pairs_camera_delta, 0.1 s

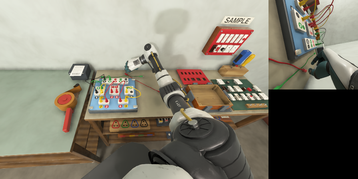R -46 -140 792, -47 24 85, -79 32 -52, 5, tips 15 32 125, 16 61 125, 7 43 74, -10 40 67, -21 39 60. Base. Head -38 46. Camera 578, 5 -64 -77

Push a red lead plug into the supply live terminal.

position x=-4 y=-6 z=+2 rotation rx=+5.8 ry=-3.1 rz=-8.9 thumb thumb_x=+0 thumb_y=+1 thumb_z=+0 index index_x=+0 index_y=+0 index_z=+0 middle middle_x=+0 middle_y=+0 middle_z=+0 ring ring_x=+0 ring_y=+0 ring_z=+0 little little_x=+1 little_y=+0 little_z=+0 | base forward=+0 left=+0 turn_left=+0.0
